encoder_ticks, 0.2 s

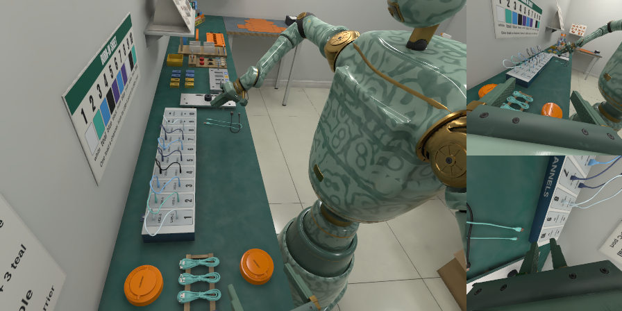R joints 57 93 -93 118 13 -38 -22, 417 -488 135, 73 -14 -67, 64 48 60, 23. L joints 3 52 4 94 157 -92 123, 408 312 227, 22 -95 -21, -97 -23 -1, 110. Torso joints 382. Base. Camera 532 495 717, -17 -73 -66, -99 15 9
2700,3111,988,3395,2196,1614,1796,23,2079,2642,2096,3115,3834,997,3450,110,382,0,0,2048

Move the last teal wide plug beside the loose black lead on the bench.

2668,3105,991,3376,2150,1604,1613,23,2079,2641,2095,3115,3834,996,3450,110,382,0,0,2048
